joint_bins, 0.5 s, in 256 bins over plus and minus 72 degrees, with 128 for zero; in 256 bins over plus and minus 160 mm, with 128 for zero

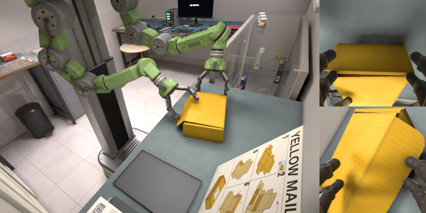R joints -31 -25 44 90 -10 -75 -163, 553 -46 73, 81 -4 -58, -48 -62 -62, 95, tips 18 -56 146, 18 56 147, -18 57 146, -18 -56 146. L joints 2 16 45 50 72 -132 -113, 605 113 79, 8 -39 -92, 97 23 -1, 110, tips 18 63 147, 18 -63 147, -18 -65 146, -18 63 146. Torso joints 726. Base. Camera 818 -584 544, -48 63 -61, 83 54 -10

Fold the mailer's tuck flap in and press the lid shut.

129 128 129 129 128 127 131 132 128 132 128 128 126 128 128 126 129 128 130 128 128 128 128 128 128 128 128 223 128 128 128 128 128 128 128 130 128 128 127 128 128 128 128 128
